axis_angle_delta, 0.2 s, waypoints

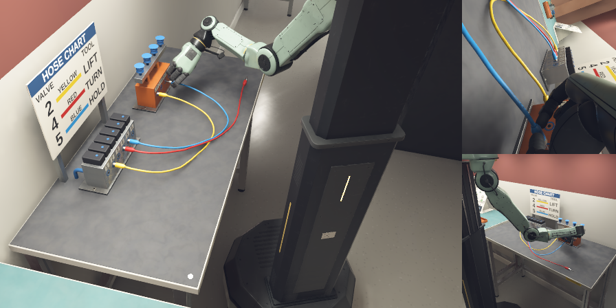R 477 444 57, 12 57 -81, -91 39 14, 2, tips 24 40 129, 26 68 130, 8 54 75, -14 52 67. Base. Camera -889 510 976, 71 -16 -69, -18 -98 5

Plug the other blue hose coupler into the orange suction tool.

position: 0.2 0.3 0.0; rotation: -0.99 0.11 -0.07 0.8; gripper: 0.0; thumb: 0.1 1.7 -0.9; index: 0.2 -1.5 -0.9; middle: 0.0 0.0 0.0; ring: 0.0 0.0 0.1
base: 0.0 0.0 0.0
